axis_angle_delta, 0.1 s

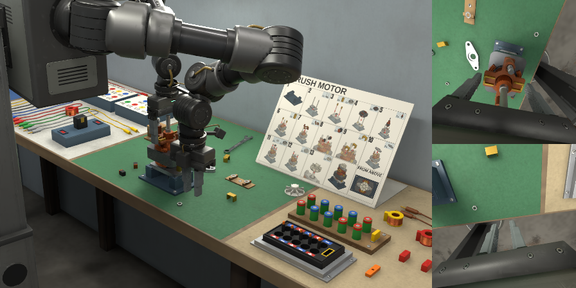R 301 -271 974, 0 0 -100, 23 -97 0, 25. L 377 -47 1030, 1 0 -100, -99 -16 -1, 93. Base. Camera -483 -1360 1678, 57 72 -40, 79 -61 1

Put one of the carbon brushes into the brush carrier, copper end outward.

right position: 0.0 0.0 0.0
left position: 0.0 0.0 2.1
base: 0.0 0.0 0.0
